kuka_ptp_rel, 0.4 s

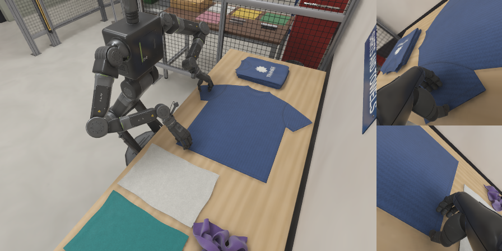R joints 17 48 -46 121 14 -71 57, 391 -211 816, 1 0 -100, 100 0 1, 44, tips 15 18 124, 21 76 125, 4 76 125, -12 77 122, -28 79 109. L joints 43 62 -92 135 8 -92 115, 292 261 817, 0 0 -100, -84 -54 0, 44, tips 15 -17 124, 21 -76 125, 4 -76 125, -12 -77 122, -27 -79 109. Torso joints 345. Base. Camera 799 -884 1761, -34 61 -72, 88 48 0

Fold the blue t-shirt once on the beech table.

R: PTP_REL {A1 -0.08, A2 -0.23, A3 -0.09, A4 -0.43, A5 -0.23, A6 0.29, A7 -0.05}
R: GRIP(44.1)
L: PTP_REL {A1 -0.31, A2 -0.23, A3 -0.08, A4 -0.47, A5 -0.33, A6 0.25, A7 0.12}
L: GRIP(43.4)
L: SET_index({index_x 0.0, index_y 1.1, index_z 0.0})
